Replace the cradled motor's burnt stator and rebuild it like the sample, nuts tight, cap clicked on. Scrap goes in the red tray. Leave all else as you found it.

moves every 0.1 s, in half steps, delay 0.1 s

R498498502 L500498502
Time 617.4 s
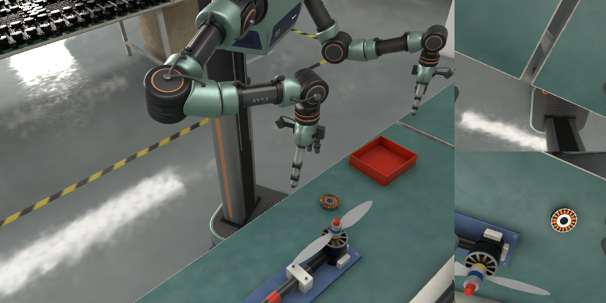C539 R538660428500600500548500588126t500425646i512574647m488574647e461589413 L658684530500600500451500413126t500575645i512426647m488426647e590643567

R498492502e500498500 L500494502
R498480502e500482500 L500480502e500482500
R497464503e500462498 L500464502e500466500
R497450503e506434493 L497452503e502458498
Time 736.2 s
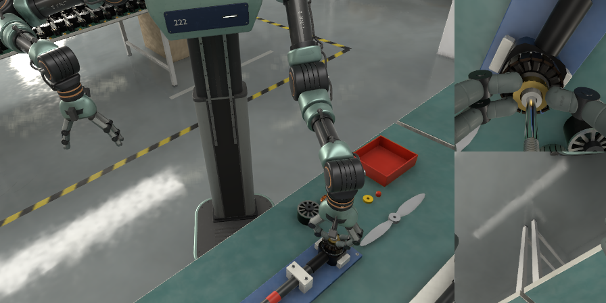C539 R394639443500600500600500504126t500425646i512574647m488574647e341568501 L552693389500600500403500523020t500521629i512486631m488483631e545619467

L500498508500388500500
L501496506500384500500
L499496506500386500500
L499496506500388500500
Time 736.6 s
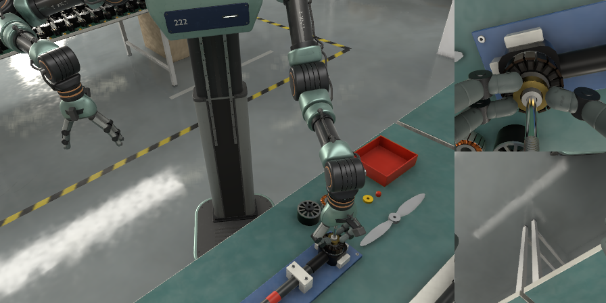C539 R394639443500600500600500504126t500425646i512574647m488574647e341568501 L552693389500600500417500444020t500521629i512486631m488483631e545619468

L499496506500388500500
L499496504500398500500
L497498503500420500500
L498498502500452502500
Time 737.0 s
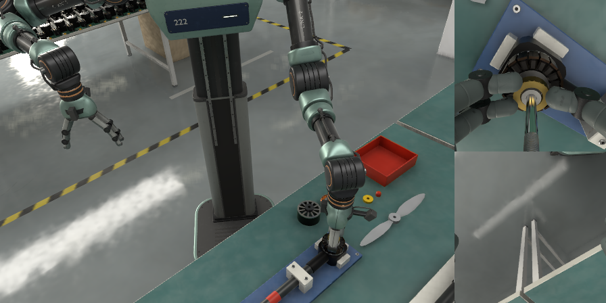C539 R394639443500600500600500504126t500425646i512574647m488574647e341568501 L552693390501600500478501402020t500521629i512486631m488483631e545619468

L500498502500482502500
hold
hold
L497486503t500493497i500506497m500509495
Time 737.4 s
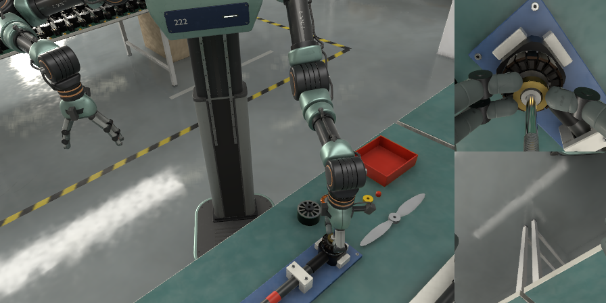C539 R394639443500600500600500504126t500425646i512574647m488574647e341568501 L552693390500600500493500400020t500521629i512486631m488483631e546619468

L499472504
L499460504
L502452502t500495498i500504498m500507497
L502444502
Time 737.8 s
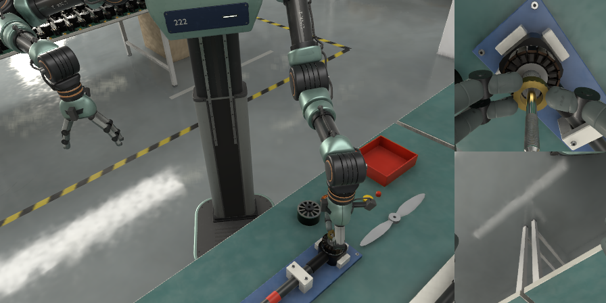C539 R394639443500600500600500504126t500425646i512574647m488574647e341568501 L552687390500600500492500400020t500521629i512486631m488483631e546620469

L502440502500504500500
L502438502500520500500
L505440505500540500500m500508496
L511450515500556500500t500493497i500505497
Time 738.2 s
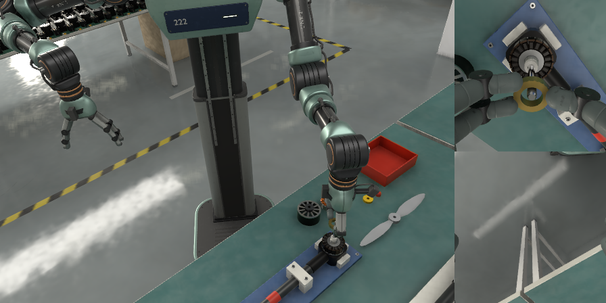C539 R394639443500600500600500504126t500425646i512574647m488574647e341568501 L552676390500600500487500401020t500521629i512486630m488483631e546620469

L520468529500566500500i500506497m500509495
L536494551500568500500t500492496
L549516568500572500500
L555534577500572500500
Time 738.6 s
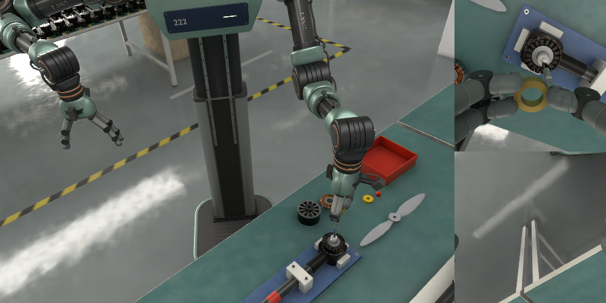C539 R394639443500600500600500504126t500425646i512574647m488574647e341568501 L555669395500600500445500416020t500521629i512486630m488483631e550623474

L555544577500570500500
L553554577502570500500
L550558572502572500500
L549564568500572500500
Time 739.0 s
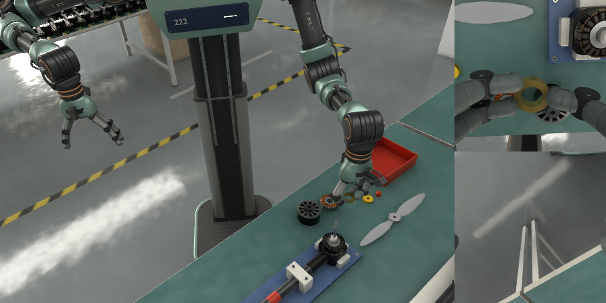C539 R394639443500600500600500504126t500425646i512574647m488574647e341568501 L568680413500600500408500460019t500521629i512487630m488483630e563627494

L547568565500572500500
L544574563500570500500
L537578555500570500500
L530582543500572500500
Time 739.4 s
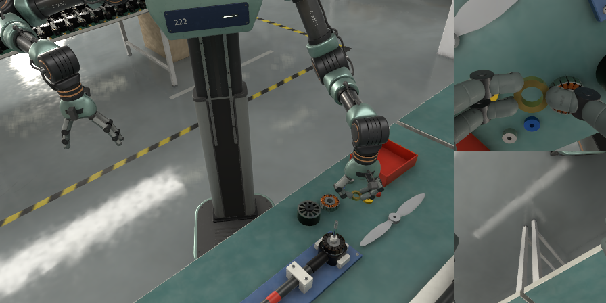C539 R394639443500600500600500504126t500425646i512574647m488574647e341568501 L577695426500600500401500510019t500521629i512487630m488483630e569626505

L520580531500572500500
L511562517500572500500
L503538505498568500500
L500520500500564502500
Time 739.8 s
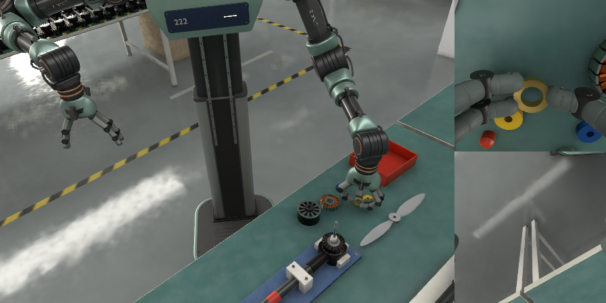C539 R394639443500600500600500504126t500425646i512574647m488574647e341568501 L581709431500600500415500553019t500521629i512487630m488483630e568627506

L500510502500552500500
L499504504500530500500
hold
hold
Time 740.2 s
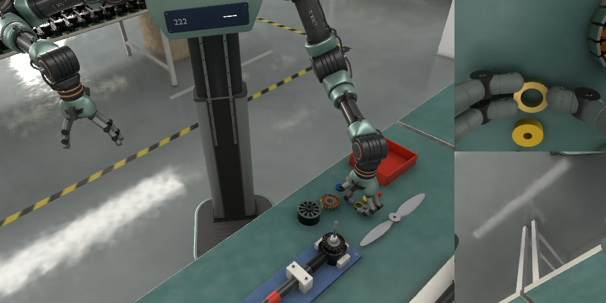C539 R394639443500600500600500504126t500425646i512574647m488574647e341568501 L581712431500600500440500580019t500521629i512487630m488483630e567627505

L502502502
hold
hold
L502500502500500500500
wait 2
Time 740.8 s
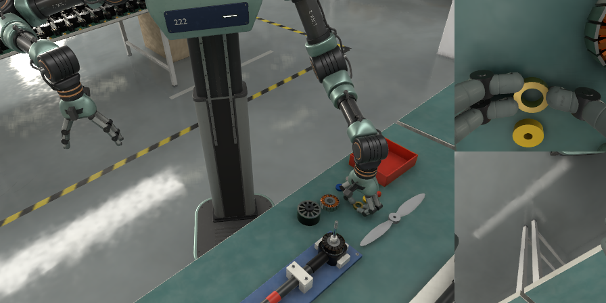C539 R394639443500600500600500504126t500425646i512574647m488574647e341568501 L581712431500600500441500581019t500521629i512487630m488483630e568627505

hold
L502498502500500500500i500504499
hold
hold
L500500502
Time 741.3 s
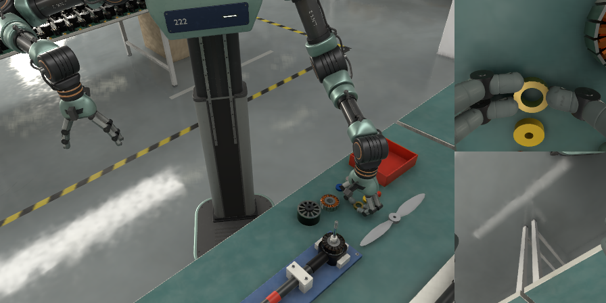C539 R394639443500600500600500504126t500425646i512574647m488574647e341568501 L581712431500600500441500581019t500521629i512487630m488483630e568627505

Li500504498
Lt500496498i500502499m500504498
L502502502t500501500i500499500m500500501
Lt500502500i500498500m500498500
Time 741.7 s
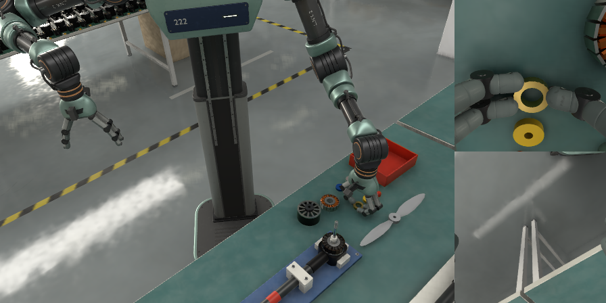C539 R394639443500600500600500504126t500425646i512574647m488574647e341568501 L581712431500600500441500581020t500521629i512487630m488483630e568627505

Lt500503500i500497500m500497500
L500500502t500504500i500495500m500496499
L500498502t500508501i500488500m500492500
L500490502t500505500
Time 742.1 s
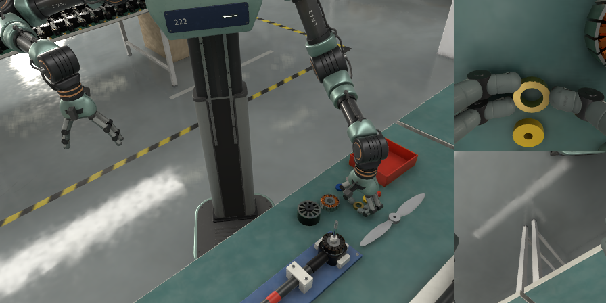C539 R394639443500600500600500504126t500425646i512574647m488574647e341568501 L581712431500600500441500581027t500525629i512483630m488479630e567627505

L502484502500498500500t500502500
L502472502t500499500m500498500
L500462502
L500460500
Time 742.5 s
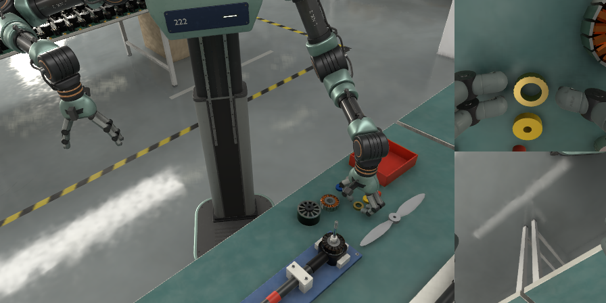C539 R394639443500600500600500504126t500425646i512574647m488574647e341568501 L581709431500600500440500580038t500529629i512474630m488474631e569627506

L502470500
L502482502
hold
hold
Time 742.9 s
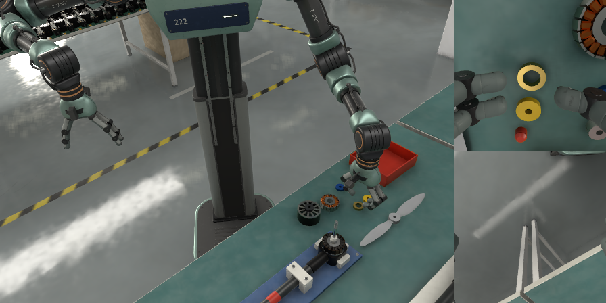C539 R394639443500600500600500504126t500425646i512574647m488574647e341568501 L581703431500600500440500580037t500528630i512474630m488474631e571626508

hold
Lt500502503i500498503m500498503
Lt500511510i500487511m500487511
Lt500526517i500469517m500469517
Lt500539513i500461513m500461513
